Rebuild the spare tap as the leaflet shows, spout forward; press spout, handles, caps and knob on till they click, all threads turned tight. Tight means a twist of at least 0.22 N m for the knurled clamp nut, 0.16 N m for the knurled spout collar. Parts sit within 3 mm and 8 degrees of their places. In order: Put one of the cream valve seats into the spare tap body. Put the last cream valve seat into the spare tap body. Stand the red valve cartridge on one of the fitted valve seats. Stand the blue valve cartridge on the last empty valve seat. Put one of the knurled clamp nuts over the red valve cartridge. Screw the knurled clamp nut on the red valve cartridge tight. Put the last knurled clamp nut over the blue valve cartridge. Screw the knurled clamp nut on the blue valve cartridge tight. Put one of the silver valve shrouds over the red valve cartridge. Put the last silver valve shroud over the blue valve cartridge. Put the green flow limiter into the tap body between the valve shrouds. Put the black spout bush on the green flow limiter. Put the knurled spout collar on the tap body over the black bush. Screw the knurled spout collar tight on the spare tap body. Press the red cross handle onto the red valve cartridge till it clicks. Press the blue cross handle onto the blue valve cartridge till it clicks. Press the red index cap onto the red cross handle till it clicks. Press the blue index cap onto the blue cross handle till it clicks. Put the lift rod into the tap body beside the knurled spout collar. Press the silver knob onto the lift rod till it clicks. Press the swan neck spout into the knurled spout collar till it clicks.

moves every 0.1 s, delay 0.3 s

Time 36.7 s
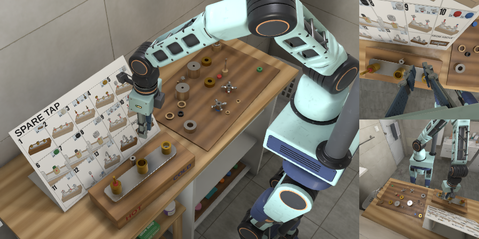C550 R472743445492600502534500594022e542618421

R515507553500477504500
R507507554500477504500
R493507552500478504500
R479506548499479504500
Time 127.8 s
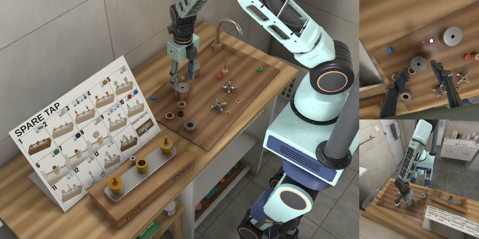C550 R501762516500600500572500569066e529626464

R498519501
R500518500
R501514500
R500509500
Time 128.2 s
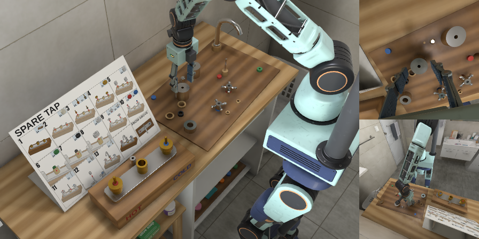C550 R501766516500600500572500569066e527629465

hold
R500501500
R500500500500500500473
hold
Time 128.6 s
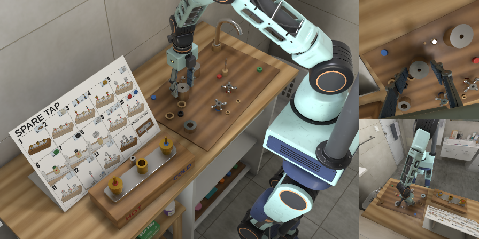C550 R501771517500600500573500569066e525632468

hold
hold
hold
hold
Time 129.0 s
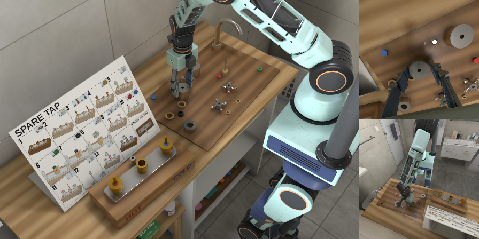C550 R501771517500600500573500569051e525632468

hold
hold
R500487500
R501473496
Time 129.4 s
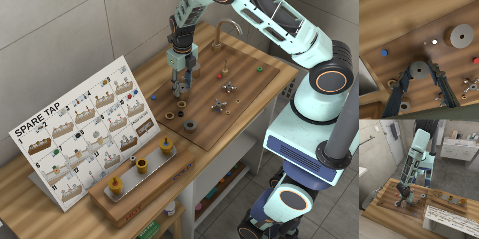C550 R501771517500600500573500569048e525632468

R502467481
R502470464
R498477453
R493483448e512485462
